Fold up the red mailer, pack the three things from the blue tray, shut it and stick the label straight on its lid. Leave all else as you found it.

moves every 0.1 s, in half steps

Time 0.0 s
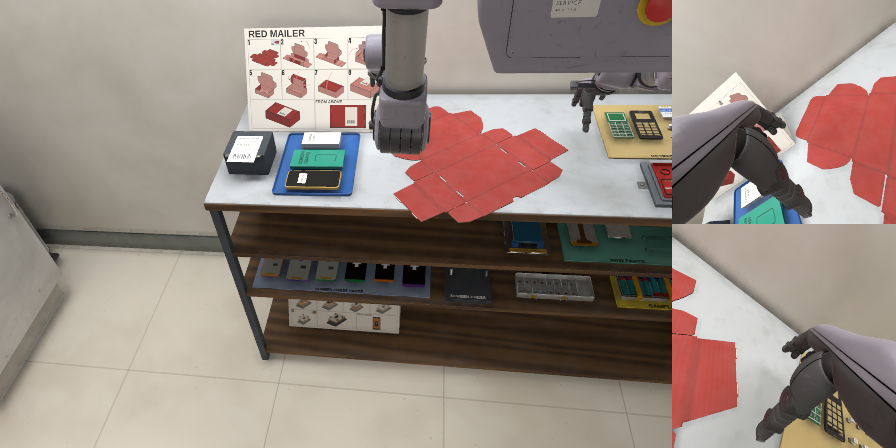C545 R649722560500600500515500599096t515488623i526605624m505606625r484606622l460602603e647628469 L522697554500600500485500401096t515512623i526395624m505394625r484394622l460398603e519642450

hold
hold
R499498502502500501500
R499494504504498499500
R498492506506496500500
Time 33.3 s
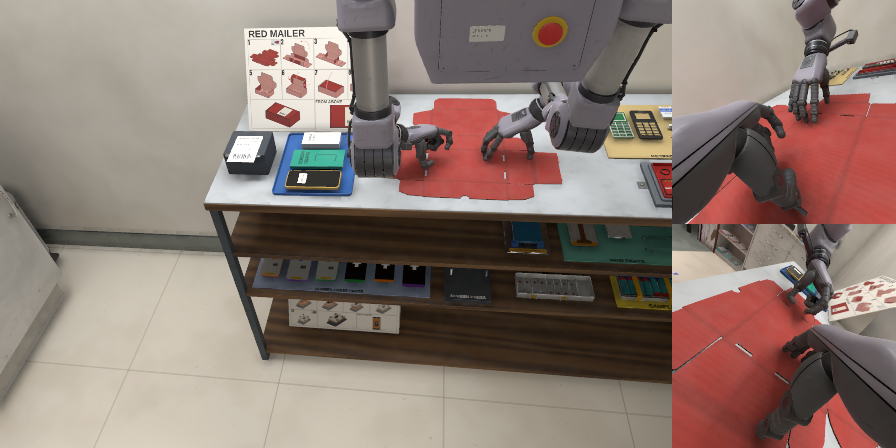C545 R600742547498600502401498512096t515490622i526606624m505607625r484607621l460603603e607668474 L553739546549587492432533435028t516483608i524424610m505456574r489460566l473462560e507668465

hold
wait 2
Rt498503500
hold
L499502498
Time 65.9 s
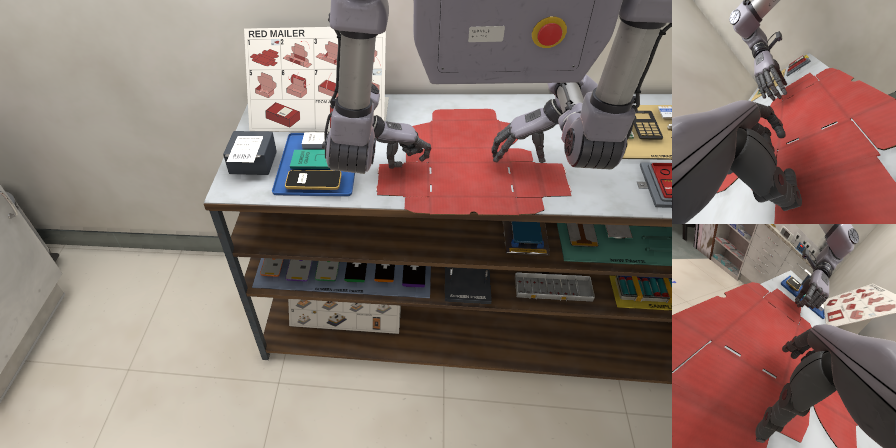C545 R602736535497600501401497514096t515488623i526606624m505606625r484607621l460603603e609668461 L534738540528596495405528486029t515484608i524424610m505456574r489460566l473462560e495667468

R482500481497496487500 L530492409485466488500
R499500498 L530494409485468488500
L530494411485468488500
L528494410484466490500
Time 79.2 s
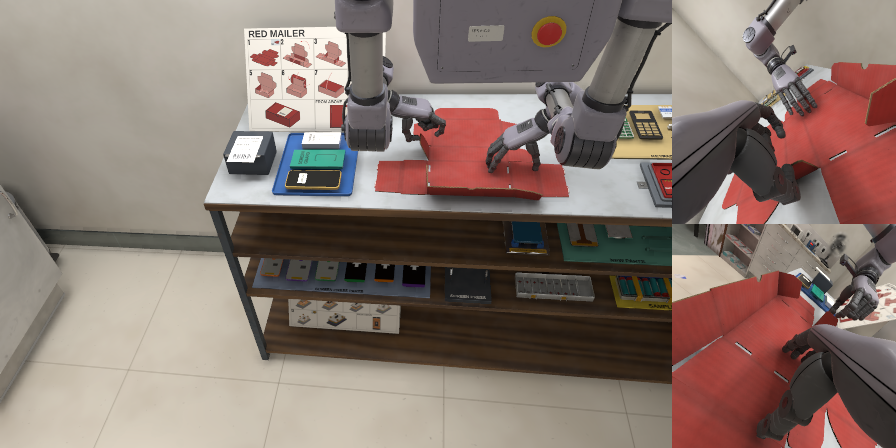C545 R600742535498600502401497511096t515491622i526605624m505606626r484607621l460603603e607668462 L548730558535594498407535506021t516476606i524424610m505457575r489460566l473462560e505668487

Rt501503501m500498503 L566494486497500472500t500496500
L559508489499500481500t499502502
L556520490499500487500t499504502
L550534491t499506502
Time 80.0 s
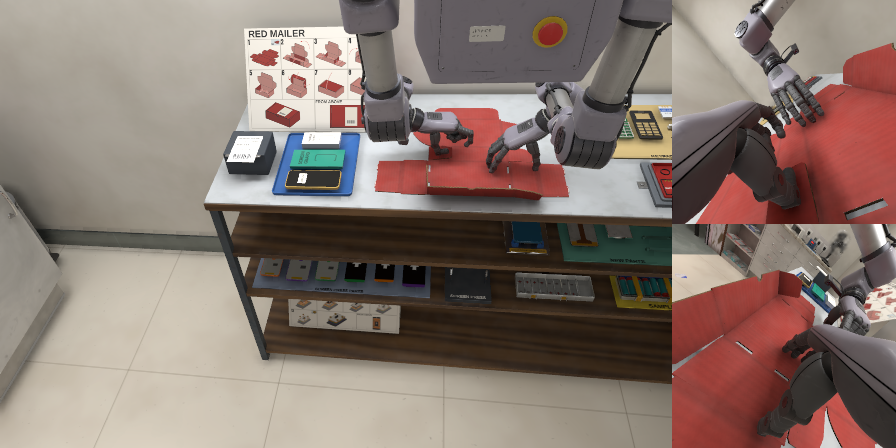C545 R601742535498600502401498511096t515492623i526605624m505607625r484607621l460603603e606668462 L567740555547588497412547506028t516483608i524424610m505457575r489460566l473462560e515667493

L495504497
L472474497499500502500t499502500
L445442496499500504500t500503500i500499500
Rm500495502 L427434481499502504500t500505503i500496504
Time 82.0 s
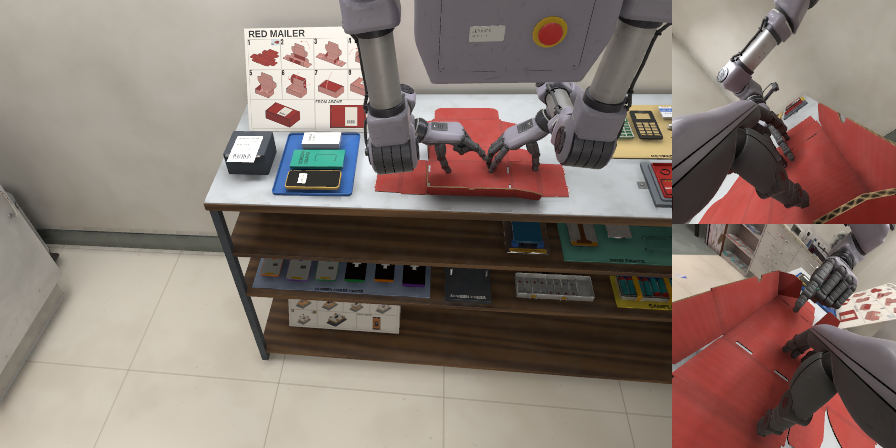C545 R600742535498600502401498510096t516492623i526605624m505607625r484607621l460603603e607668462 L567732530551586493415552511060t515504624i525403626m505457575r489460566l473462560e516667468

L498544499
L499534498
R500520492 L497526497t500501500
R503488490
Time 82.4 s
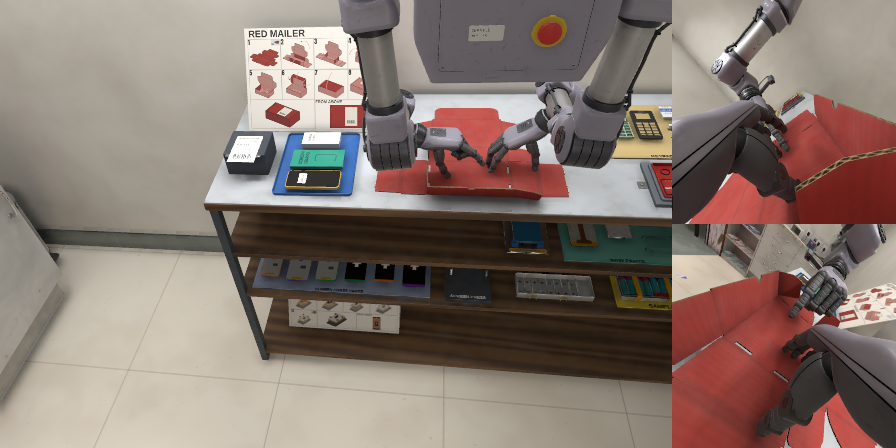C545 R600742535498600501401498511096t516491623i526605624m505605626r484607621l460603603e607668462 L566736531549587494414549511053t518498625i525403626m505457575r489460566l473462560e516668470

R506450487494504490500 L504522491t497507499
R511432480493510496500t499498500m500499500 Lt496511498
R518438470491520502500t499497500m500504498 L508520492t496513498
R526452457488526507500m500505497 Lt496515497
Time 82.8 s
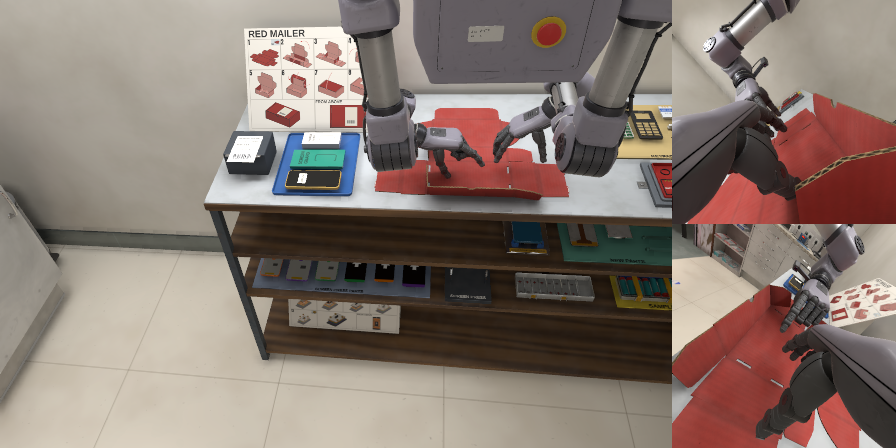C545 R603730530499600497402499520096t516489623i526605624m505604627r484607621l460603603e605667456 L566736531548587494413548511052t517497626i525403626m505457575r489460566l473462560e516668470

R529460454487530509500t499498500 Lt495516496
R531462452487532511500 Lt495517496
R529464452489530511500 Lt495518495
R529462452489530511500 Lt495518495
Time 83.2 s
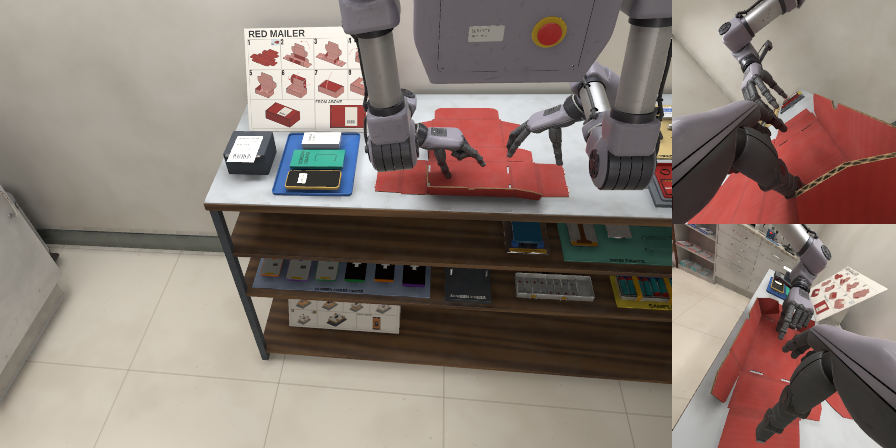C545 R608722520489599489409495542096t515487623i526605624m505606625r484607621l460603603e616666442 L566736531548587493413549511054t517499627i525403626m505457575r489460566l473462560e516668470

R526466455489528511500 Lt495520494
R516478471492518508500 Lt494520493
Lt494520492
Lt494521492
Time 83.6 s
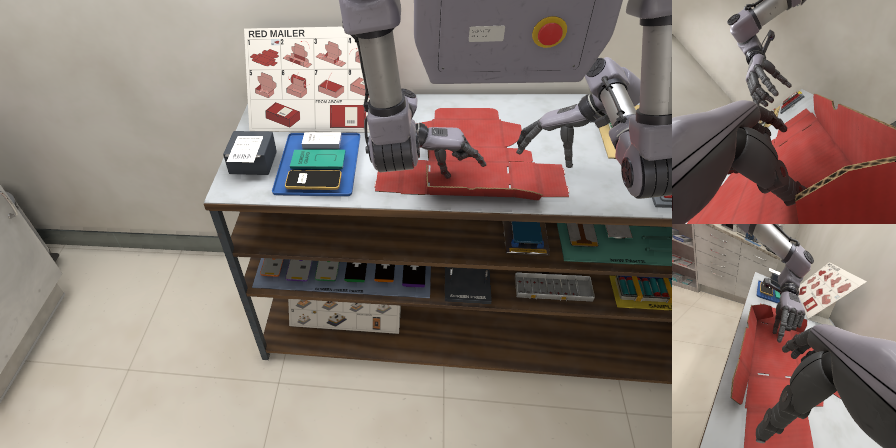C545 R611718515484598486415493552096t515487623i526605624m505606625r484607621l460603603e626662433 L566736531548588494413548510056t516500625i525403626m505457575r489460566l473462560e517668470

Lt495520493
Lt495519495
Lt495518495
Lt495517495
Lt495515496
Rm500499500
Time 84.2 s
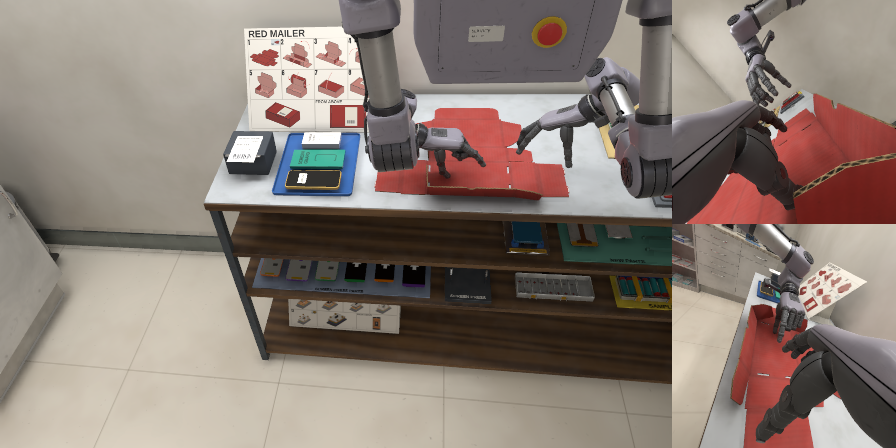C545 R611718515484598486415493552096t515487623i526605624m505606625r484607621l460603603e626662433 L566736531548587494413548511056t516500624i525403626m505457575r489460566l473462560e517668470

Rm500485500r501491502l500498501
Rm500453485r503467497l504480506 Lt495516496
Rm500445465r505441474l511449498
Rm500459454r504446450l512439470
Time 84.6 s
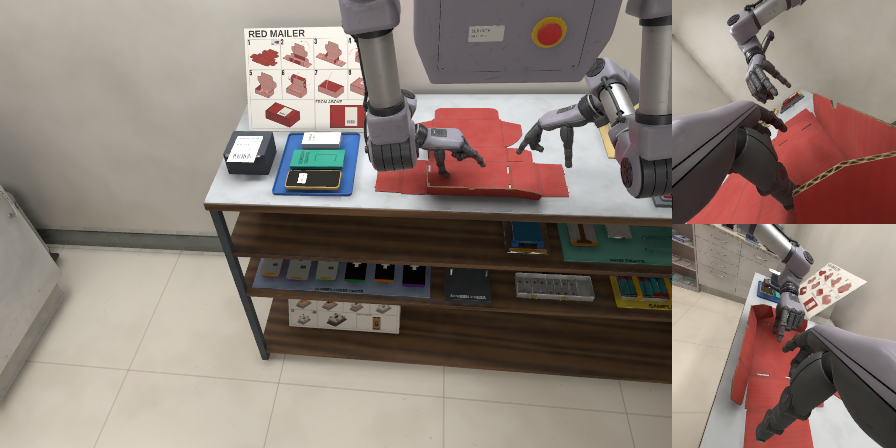C545 R611718515484598486415493552077t515487623i526605624m505553600r488556607l468563607e626662433 L566736531548587494413549511055t516500623i525403626m505457575r489460566l473462560e516668470

Rm500483465r502470454l508460453
Rl502487464
Rr500499492l500500485
Rr500500495l500500495
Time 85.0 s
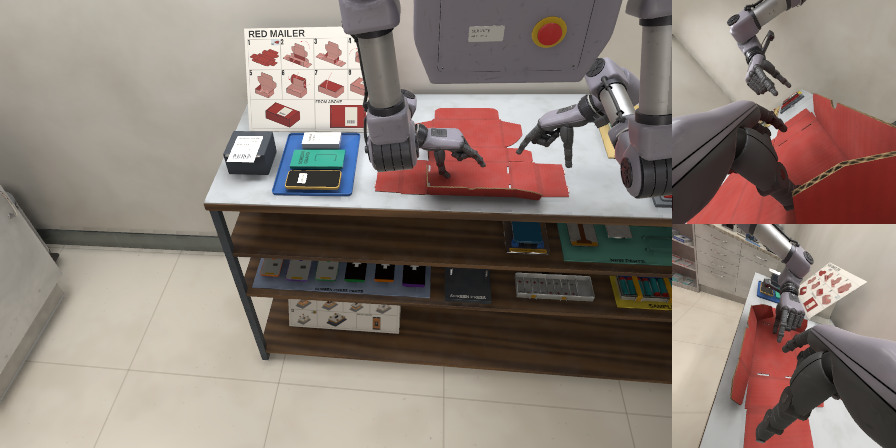C545 R611718515484598486415493552072t515487623i526605624m505543575r489539570l473537563e626662433 L566736531548587494413549511055t516500623i525403626m505457575r489460566l473462560e516668470

Rr500501496l500500496
hold
hold
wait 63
R507514458491512504500t500501500i499495501
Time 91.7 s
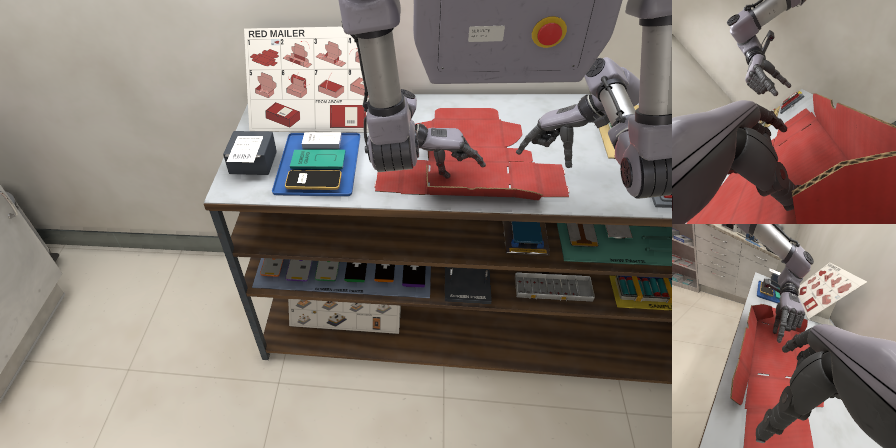C545 R611718515484598486415493552072t515487623i526605624m505543575r489540566l473537560e626662433 L566736531548587494413549511055t516500623i525403626m505457575r489460566l473462560e516668470

R512530416481522507500t500504501i499491501
R517538391477528508500t500507501i499491501
R514538402479526509500t500509501i499493500
R514548425481522507500i500495500
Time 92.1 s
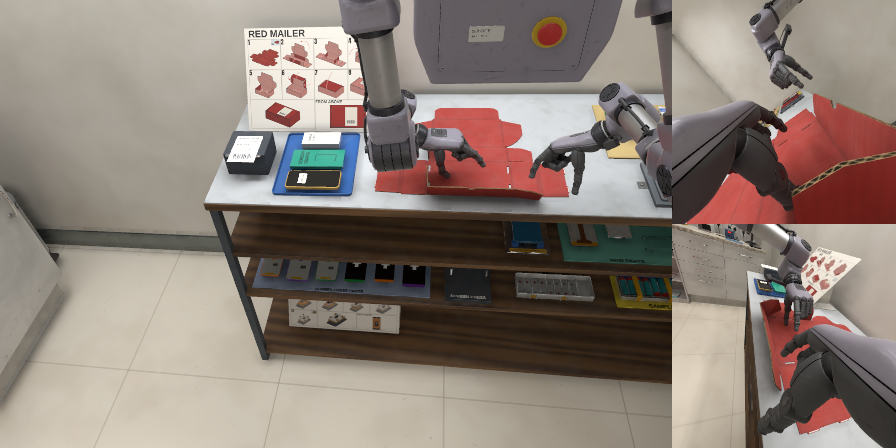C545 R613725496475594476425497567059t515495624i525595625m505543575r489540566l473537559e635653418 L566736530548587493413549511056t515500623i525403626m505457575r489460566l473462560e516668470

R512560454486516505500t500506500
R510568494t500504501i500495501m500500499
R507566529t500511501i499489501m500500497r500500498l500501498
R507542558500500500500t500501500i500501500m500500499r500500499l500501500 Lt496516497
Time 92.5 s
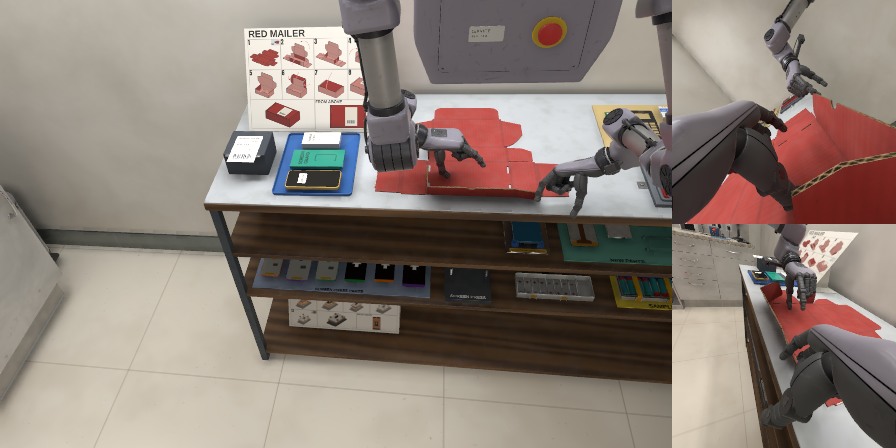C545 R615738492470591472430499572046t515502625i524584626m505543573r489540566l473537559e635655422 L566736531548587494413548511056t514501623i525403626m505457575r489460566l473462560e516668470

R508516570m500500501
R498504578i502515499r500500501l500500501 Lt500514497
R482502576i502517499 Lt503511497
R459502568i502521498 Lt505508498
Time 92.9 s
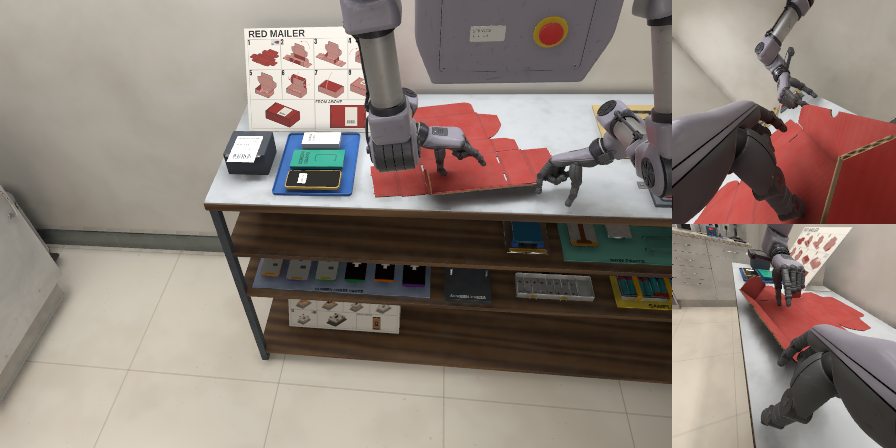C545 R616739506470591472430499572044t515501625i523576626m505543574r489540566l473538559e633661433 L566736531547588495413547512067t507512620i525403626m505457575r489460566l473462560e517667470

R440502556i503526497 Lt508504500
R420504537i503533496 Lt510500502
R408506519i504542496 Lt512495504
R405506498i505546494 Lt513490505
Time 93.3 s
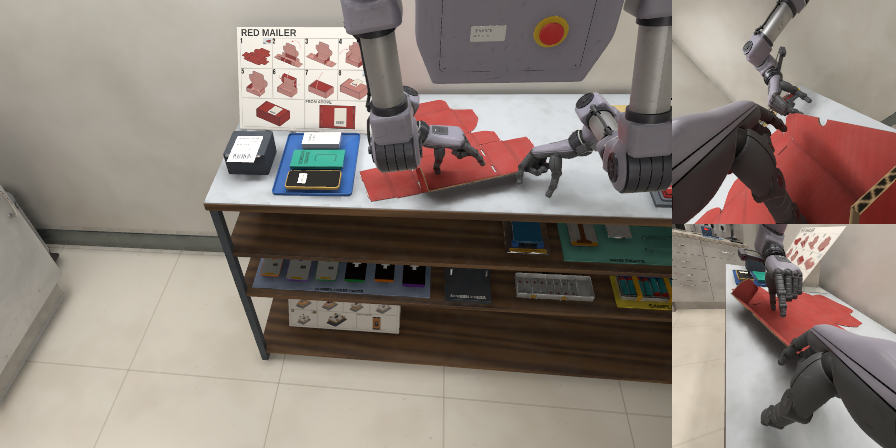C545 R604739513469591473431498572052t515501624i525593625m505543574r489540566l473538559e620665439 L566736532545589496412545512077t507522617i525403626m505457575r489460566l473462560e517667469

R427504479i502523493 Lt514492504
R457500460i501508497 Lt514493503
R474498458499500498500i499489504 Lt514492503
R489498472i498480506 Lt515491503
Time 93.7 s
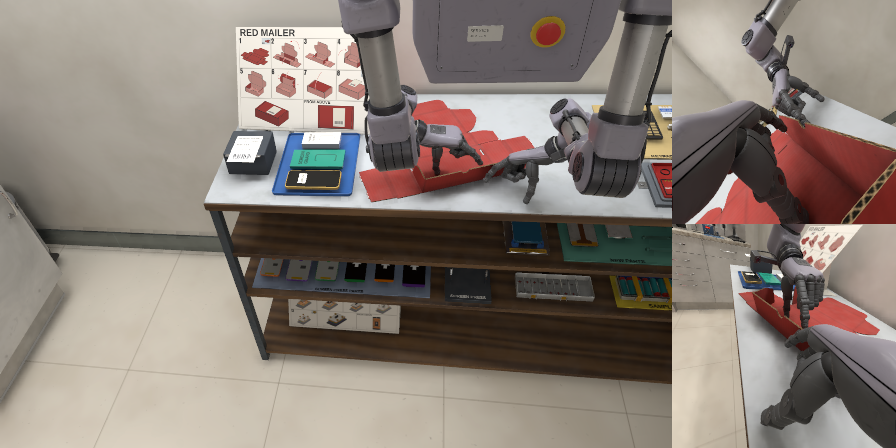C545 R592740508470591472431499572062t515501624i527612620m505543574r489540566l473538559e606663435 L565736533545589496411545513074t510519619i525403626m505457575r489460566l473462560e517668470

R504500491i498481505 Lt515490503
R538500520i499489502 Lt516490503
R567500543500498500500t500502500 Lt516489504
R582500540505492497500t500505497i500495499 Lt515490503
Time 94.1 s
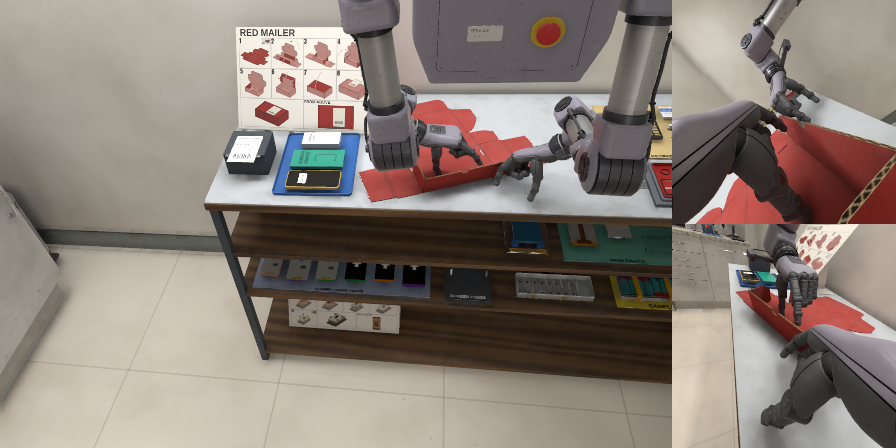C545 R598740513471592472430500572052t515501624i525592625m505543574r489540566l473538559e613664439 L565736533545589496412545513071t514515621i525403626m505457575r489460566l473462560e517668470

R572498523511484497500t500508491i499492494 Lt513489503
R557498511518478496500t500510487i499490489 Lt510488503
R553496510520472493500t500509487i499491486 Lt508488503
R549496511523470492500t500504493i500497493 Lt506489502
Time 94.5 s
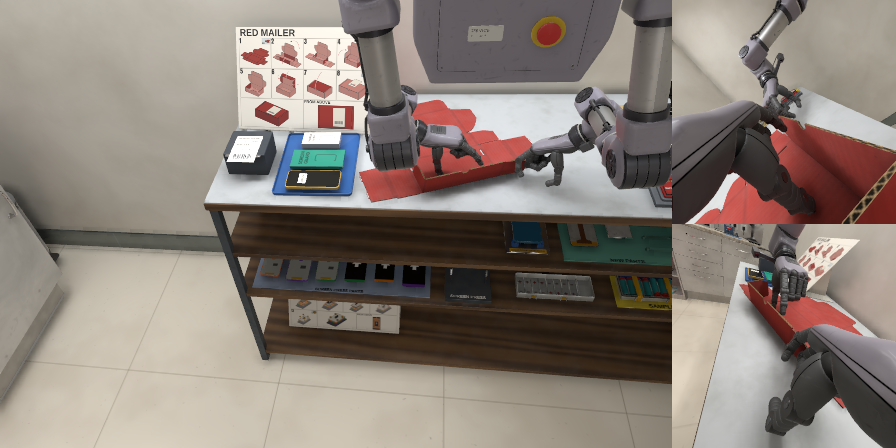C545 R611739518478595479420494560033t515514612i524580614m505543574r489540566l473538559e625665443 L565736532545589495412545513067t521511623i525403626m505457575r489460566l473462560e517668470

R547496510522470494500t500503496i500497495 Lt504489502
R547496508522470494500t500505499i499494499m500500499r500500499l500500499 Lt503489502
R549496509522468494500t500501499i500499498m500500499r500501500l500499500 Lt502489502
R549498509522468494500i500500499m500500501r500500501 Lt501489502
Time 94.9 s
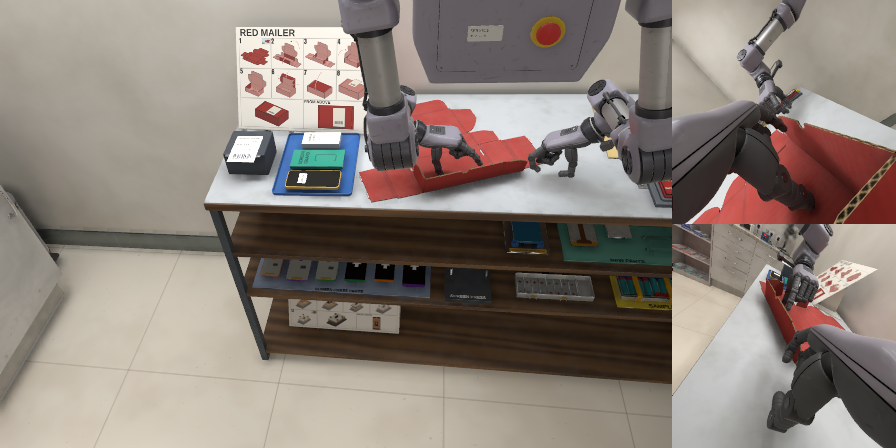C545 R620738521485599491408490539026t515518608i523575610m505543574r489540566l473538559e633665446 L564736532545589495412545512063t520508623i525403626m505457575r489460566l473462560e517668470

R547502508520472493500i500501500m500500501r500500501l500500501 Lt500488502
R538520506516478494500 Lt500488503
R527538501511486497500 Lt499487503
R515540500 Lt499486503
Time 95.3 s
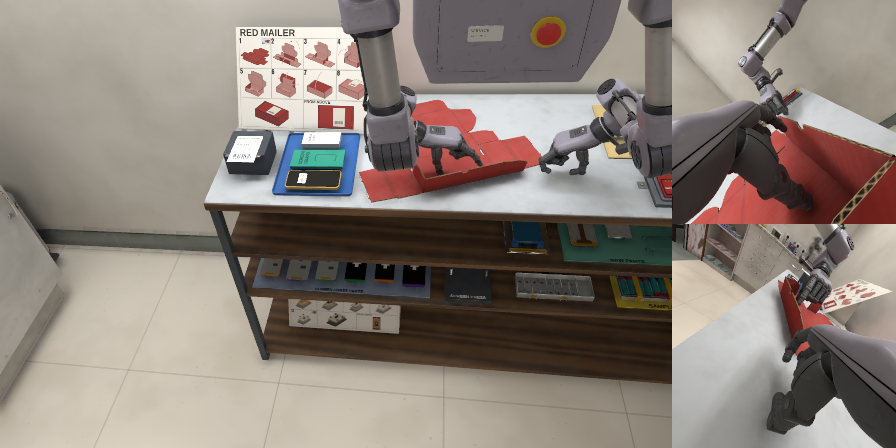C545 R627742524489599502403489522028t515517608i524576610m505543575r489540567l473538560e638665450 L564736532545589494412545512063t518508624i525403626m505457575r489460566l473462560e517668470

R507530496501498498500
R496516499 Lt499486502
R487506501 Lt499486502
R482504499 Lt499485502
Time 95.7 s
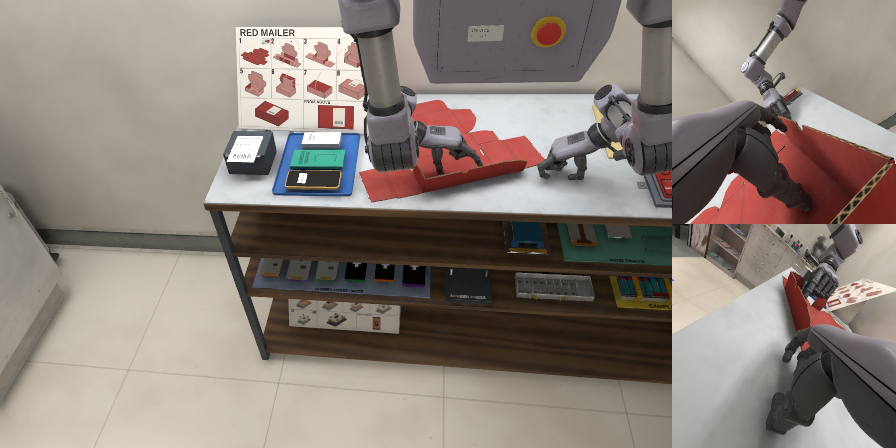C545 R626746525490599502403490521029t516516608i524576610m505543575r489540567l473538560e636666452 L564736532545589494411545511063t517508624i525403626m505457575r489460566l473462560e517667469

R480504499 Lt499484502
R486504496t500500501 Lt498484502
Lt498483502
Rt500501501
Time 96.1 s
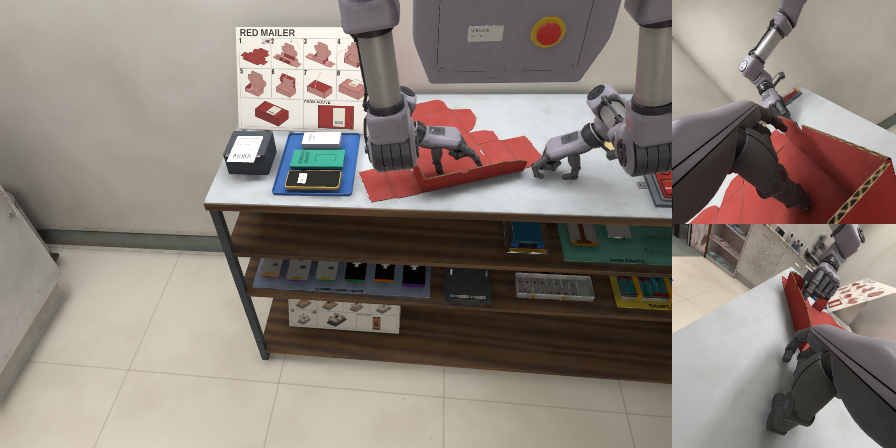C545 R623746525491600502403490521029t515516608i524576610m505543575r489540567l473538560e633666452 L564736531545589494411545511062t516507624i525403626m505457575r489460566l473462560e517667469

hold
Lt498483502
hold
Lt498482502
R503500495501500504500
R503494495500500506500
R503490495500500506500t500502501
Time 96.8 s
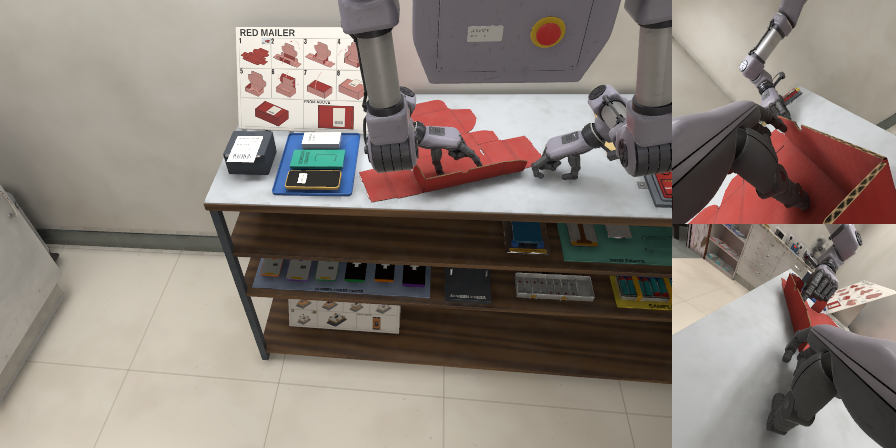C545 R623746525488599503403488521029t515516609i524576610m505543575r489540567l473538560e634666452 L564736531545589494411545511061t515506624i525403626m505457575r489460566l473462560e517668469

R505488497500500506500t500501500 Lt499482501
R507488498500500506500
R505486497502500507500t500499500
R499480498503500511500t500499500 Lt501494501
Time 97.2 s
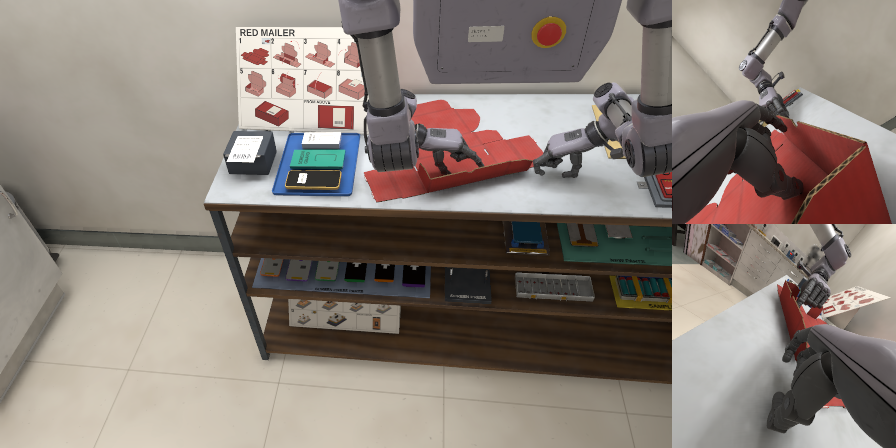C545 R623743525484599504404483520028t515517609i524576610m505543575r489540567l473538560e636666451 L566737531547588494413547511045t513489625i525403626m505457575r489460566l473462560e516668470

R496472499503500513500 Lt501502501
R492468500501500513500 Lt501508501
R488468499501500511500 Lt501513500
R481468501502502509500 Lt501517499
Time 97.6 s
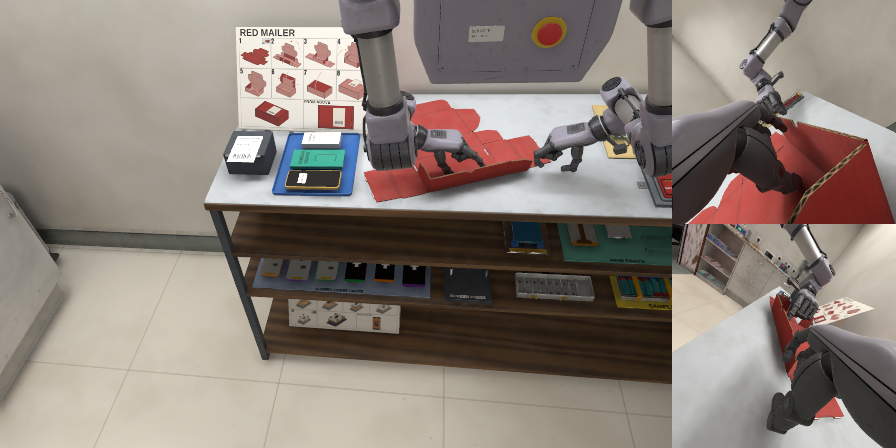C545 R621736525475597505405475520028t515516609i524576610m505543575r489540567l473538560e639664449 L566737531549587494414550511042t514487626i525403626m505457575r489460566l473462560e516668471

R483472502 Lt501520498
R508490500501500498500 Lt501523497
R534506505498500493500 Lt501525496
R531496533498500491500 Lt501528495
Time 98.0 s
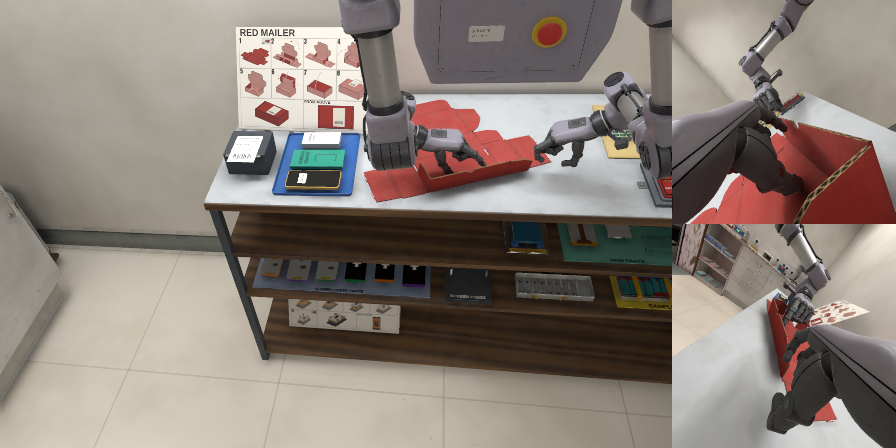C545 R622734526476597505405475521028t515516609i524576610m505543575r489540567l473538560e641664448 L567737531550586494414551511045t515490626i525403626m505457575r489460566l473462560e516668471

R505480566498500491500 Lt501530494
R477484585498500493500 Lt501531493
R461504583498500493500 Lt501532492
R454522571498500493500 Lt501533492
